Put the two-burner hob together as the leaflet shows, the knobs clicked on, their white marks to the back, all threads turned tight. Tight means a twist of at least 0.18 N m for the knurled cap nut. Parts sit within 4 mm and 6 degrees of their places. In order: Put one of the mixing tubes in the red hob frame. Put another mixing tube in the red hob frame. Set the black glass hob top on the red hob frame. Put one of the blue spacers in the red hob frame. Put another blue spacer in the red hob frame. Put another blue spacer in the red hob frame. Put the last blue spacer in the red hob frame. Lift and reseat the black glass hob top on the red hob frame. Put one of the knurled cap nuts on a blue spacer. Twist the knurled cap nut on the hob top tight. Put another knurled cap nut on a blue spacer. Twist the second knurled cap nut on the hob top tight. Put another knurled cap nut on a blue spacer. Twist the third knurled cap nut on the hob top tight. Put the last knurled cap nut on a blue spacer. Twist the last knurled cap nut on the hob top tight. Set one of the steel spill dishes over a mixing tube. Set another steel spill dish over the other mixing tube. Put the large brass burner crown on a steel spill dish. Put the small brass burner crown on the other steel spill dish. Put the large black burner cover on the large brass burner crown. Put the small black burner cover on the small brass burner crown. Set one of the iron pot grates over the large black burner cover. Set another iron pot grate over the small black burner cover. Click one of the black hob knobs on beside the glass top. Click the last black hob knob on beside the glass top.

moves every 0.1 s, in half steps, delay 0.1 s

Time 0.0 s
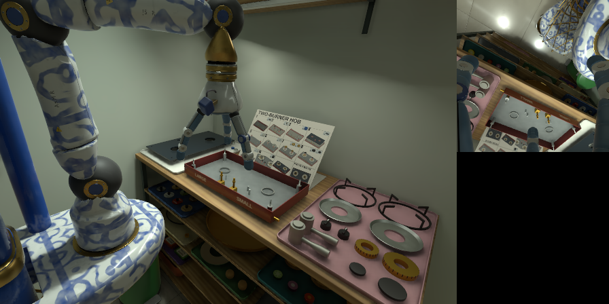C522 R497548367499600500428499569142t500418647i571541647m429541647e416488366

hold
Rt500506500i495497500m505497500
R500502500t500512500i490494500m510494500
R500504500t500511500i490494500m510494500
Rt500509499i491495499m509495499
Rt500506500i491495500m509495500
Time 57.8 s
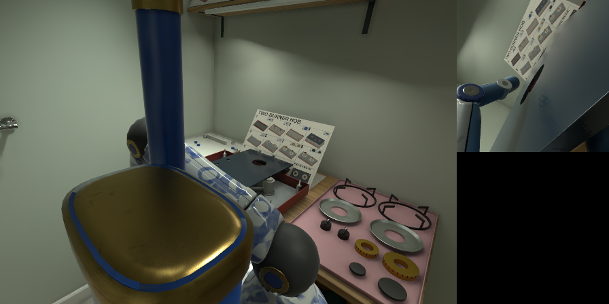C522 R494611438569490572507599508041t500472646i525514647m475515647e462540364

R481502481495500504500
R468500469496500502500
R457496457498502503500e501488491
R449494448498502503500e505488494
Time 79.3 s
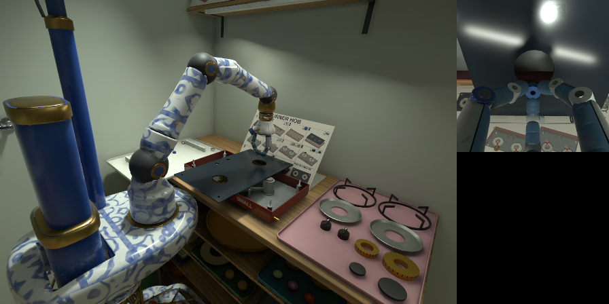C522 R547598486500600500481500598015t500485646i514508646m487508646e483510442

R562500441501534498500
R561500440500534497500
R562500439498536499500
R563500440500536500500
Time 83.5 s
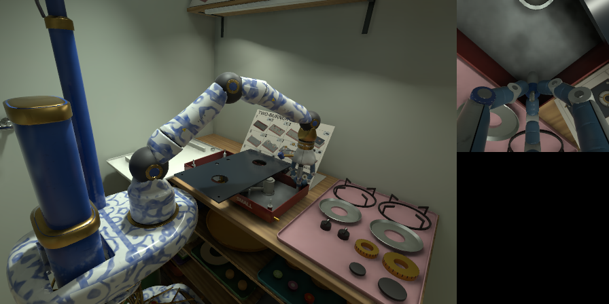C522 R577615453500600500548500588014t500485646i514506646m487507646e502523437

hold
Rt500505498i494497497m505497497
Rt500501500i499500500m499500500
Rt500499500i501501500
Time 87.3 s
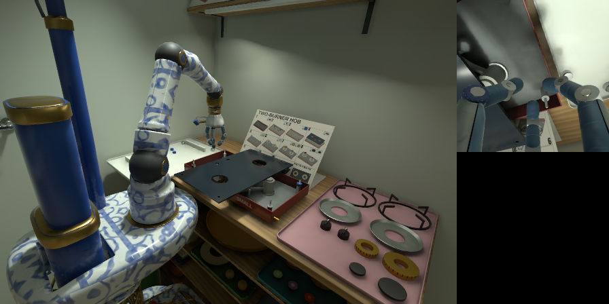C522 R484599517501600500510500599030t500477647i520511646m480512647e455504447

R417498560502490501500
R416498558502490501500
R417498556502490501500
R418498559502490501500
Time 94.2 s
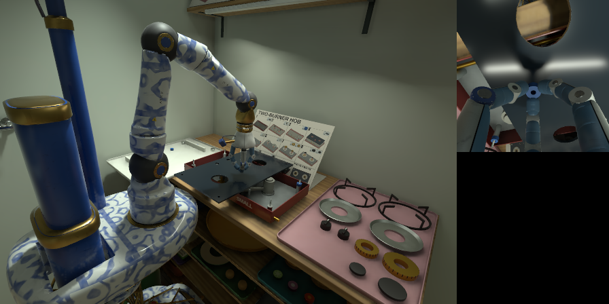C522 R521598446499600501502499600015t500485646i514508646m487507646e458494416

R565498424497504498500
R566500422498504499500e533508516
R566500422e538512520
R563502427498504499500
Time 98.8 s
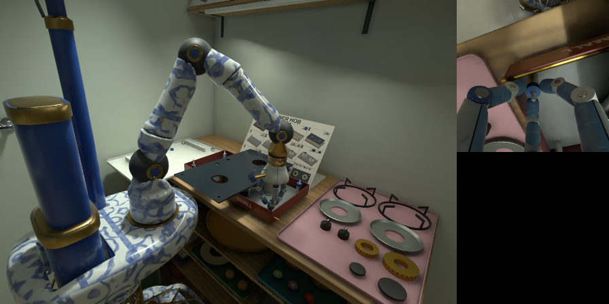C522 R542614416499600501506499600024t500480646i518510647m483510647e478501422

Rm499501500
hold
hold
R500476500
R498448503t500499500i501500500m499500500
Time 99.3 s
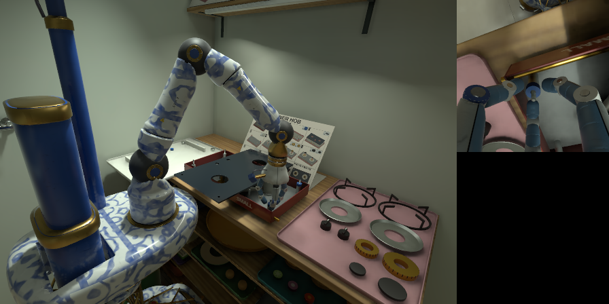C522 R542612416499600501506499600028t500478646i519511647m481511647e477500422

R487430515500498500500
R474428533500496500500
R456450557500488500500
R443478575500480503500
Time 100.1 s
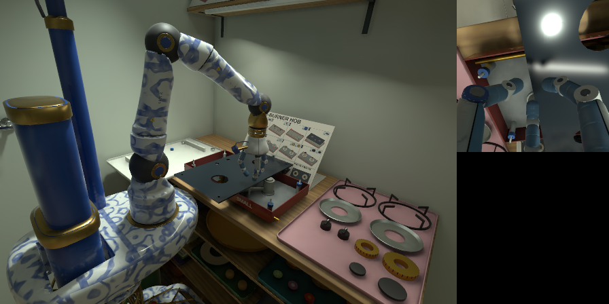C522 R524598440499600501486499599029t500477646i520511647m480511647e457494414

R434504583502480501500
R436502585502480501500
R436502585502480501500
R435502586502480501500
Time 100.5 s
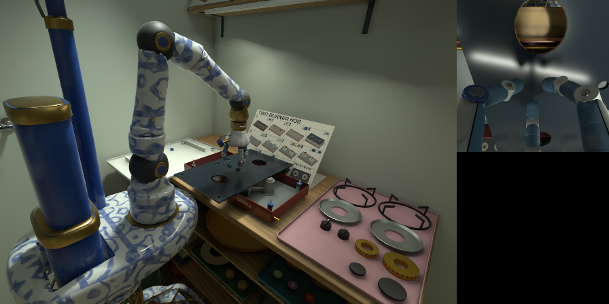C522 R509598459499600501471499596029t500477646i520511647m480511647e454493415

R435502586503482500500
R435504586503480500500
R436502585502480501500
R436502585502480501500
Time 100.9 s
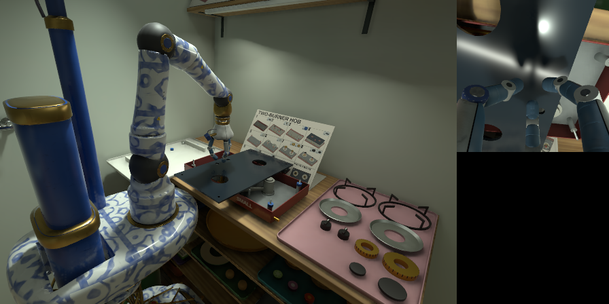C522 R492599480500600501455499589029t500477646i520511647m480511647e453494421

R435502586502480501500
R435502586503480500500
R435504586504480501500e492512549
R436504585503480502500e488516553
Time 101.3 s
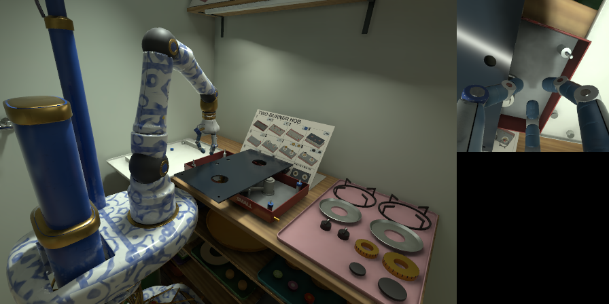C522 R479600497500600501444499583029t500477646i520511647m480511647e452497431

R436502585502480501500
R436502585503480500500
R436502585503480500500
R435502586503480500500
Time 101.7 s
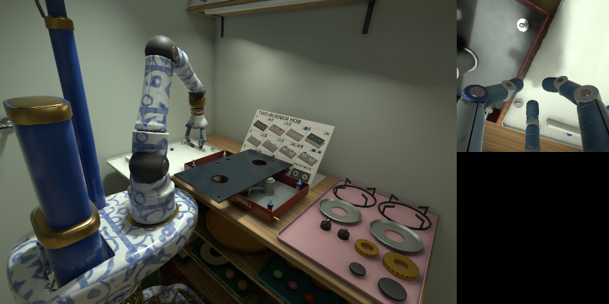C522 R465600516499600502431498573029t500477646i520511647m480511647e450502444

R435502586503480500500
R436502585503480500500
R436504585503482500500
R436504585503482500500
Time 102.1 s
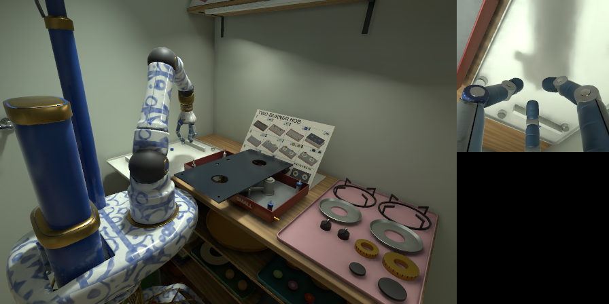C522 R450601535499600502421498561029t500477646i520511647m480511647e446511458

R436502585503480500500
R436502585503480500500
R435508586503478500500
R437518583501478498500
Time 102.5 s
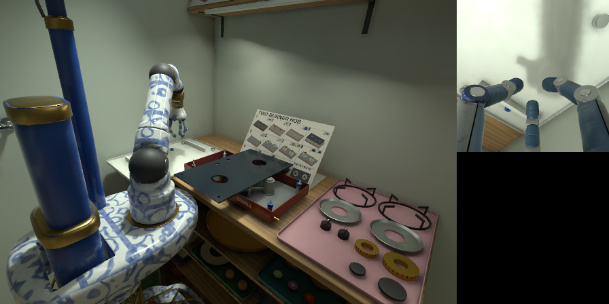C522 R435602554499600502413498549029t500477646i520511647m480511647e441527474

R453542562503486500500
R471566540503492500500
R488562521
R497550508
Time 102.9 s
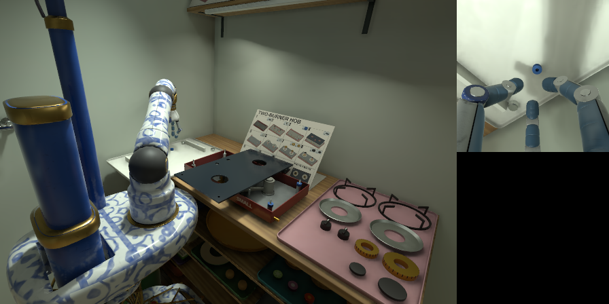C522 R426612565500600502408499540029t500477646i520511647m480511647e436544483

R502526501
hold
hold
hold
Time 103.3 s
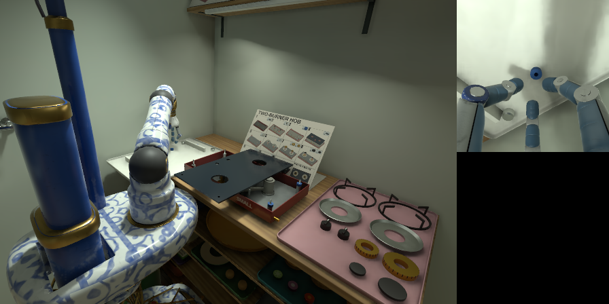C522 R426617566500600503408498540029t500477646i520511647m480511647e437544483

R496518495
R494536491497500500500
R495538494
R497536498
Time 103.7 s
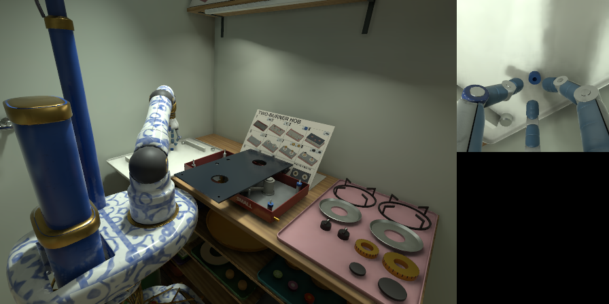C522 R425622565499600502408499540029t500477646i520511647m480511647e436545484

R498528499
R501520498
R500510500
R500502500
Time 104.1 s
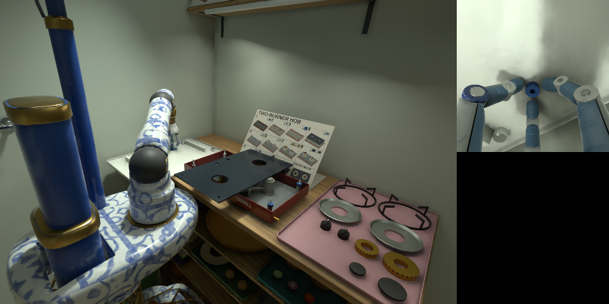C522 R425628564499600502408499540029t500477646i520511646m480511647e436547484

Ri500501500
Rt500502500i498500500m503499499
Rt500508500i493497500m508496499
Rt500511500i490495500m511494499
Rt500506500i495497500m505497500
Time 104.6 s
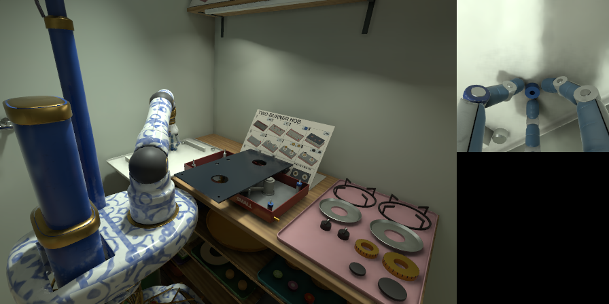C522 R425628564499600502408499540021t500482646i516509646m484509646e436547484

Rt500502498i496498498m504498498
Rt500504497i494497496m506497496
hold
Ri495497497
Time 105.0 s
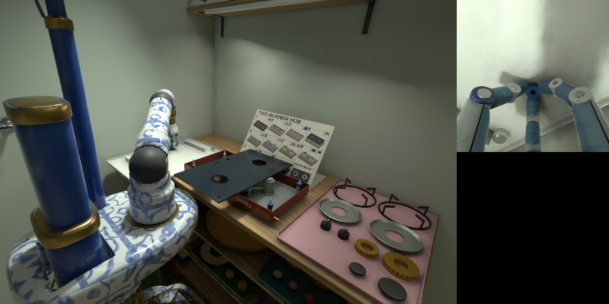C522 R425628564499600502408499540015t500484646i514508646m487508646e436547484

hold
hold
R503480500i495497498
R508458496
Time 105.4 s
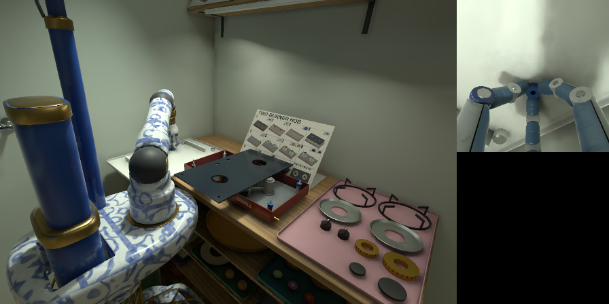C522 R425626564499600502408499540015t500484646i514508646m487508646e436546484

R535454483500502500500
R564458473500504500500
R582466466500506500500e534438470
R584472462498506499500
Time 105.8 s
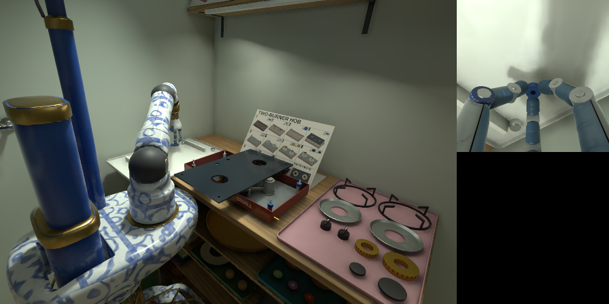C522 R435618560499600503409498542015t500485646i514508646m487508646e442534478

R585474461497506500500
R587476462497506500500
R587476462498506499500
R587476462500506500500
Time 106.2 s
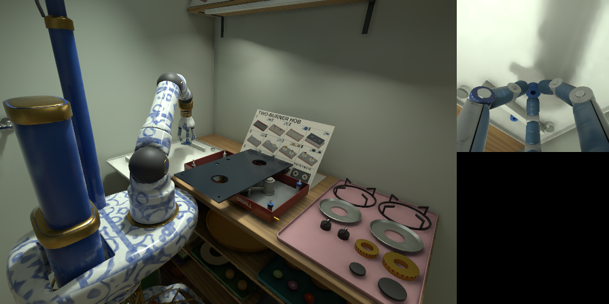C522 R456612551500600502411499546015t500485646i514508646m487508646e451524472

R587474462500506500500
R587474462498506499500
R584476462498506499500
R586476463498506499500
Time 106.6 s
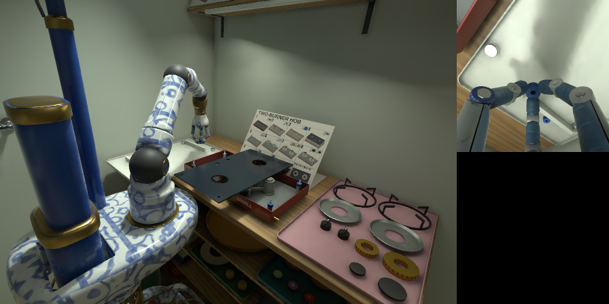C522 R473607544500600503413498550015t500485646i514508646m487508646e459518465

R587476462
R587476462498504499500
R583478464500506500500
R574484467500506500500
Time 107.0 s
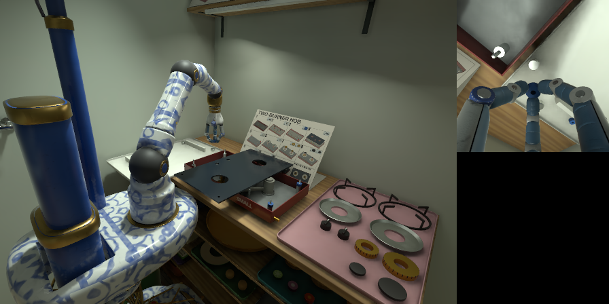C522 R492602535500600502415499553015t500485646i514508646m487508646e467515459

R549502476498504499500
R525514489
R510512497
R503504500
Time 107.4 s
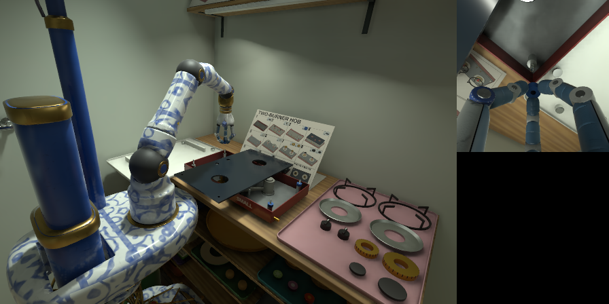C522 R502602531500600502417499555015t500485646i514508646m487508646e469516459

Ri494497497m504496497
hold
R500502497i492496496m506496497
R498510486i493497497
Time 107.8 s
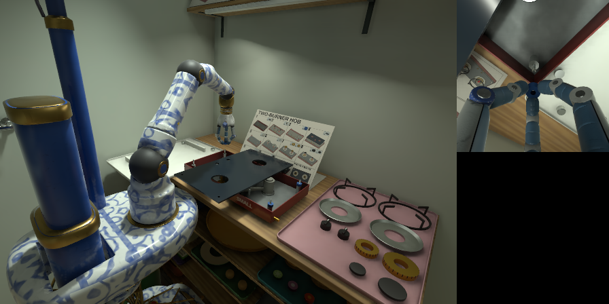C522 R502603531500600502417499555015t500484646i514508646m487507645e469515458

R496518478t500505498
R497518480i493496497
R499514492
R500508497
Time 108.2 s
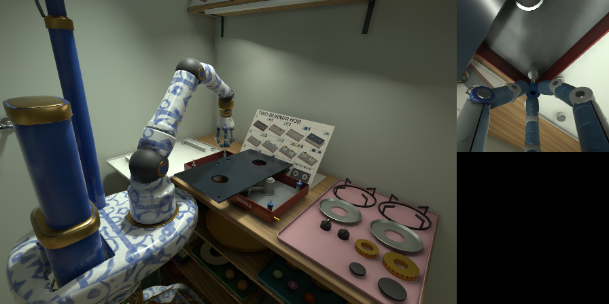C522 R501606528500600502417499555015t500485646i514508646m487507646e469514457

hold
hold
R500500500
hold
R500502500
